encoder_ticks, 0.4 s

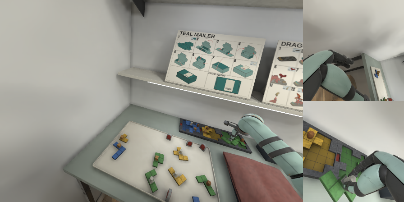R joints -26 65 52 95 75 -98 85, 268 -736 91, 0 3 -100, 22 -98 -2, 3, tips 13 29 104, 13 52 105, 6 37 55. L joints -58 9 37 137 154 -80 46, 163 295 115, 35 -92 15, -85 -24 47, 81, tips 13 10 103, 18 -89 104, 3 -90 105. Torso joints 166. Base. Head -33 18. Camera 192 -52 526, 71 -51 -49, -52 -84 12
1749,2786,2634,3126,2903,933,3014,3,13,29,104,13,52,105,6,37,55,1393,2147,2468,3608,3802,1138,2571,81,13,10,103,18,-89,104,3,-90,105,166,0,0,2048,1678,2255

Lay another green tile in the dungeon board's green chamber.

1911,2908,2467,2789,2869,876,3255,0,13,34,103,14,47,104,6,37,56,1393,2148,2469,3608,3803,1138,2571,81,13,10,103,18,-89,104,3,-90,105,166,0,0,2048,1678,2255
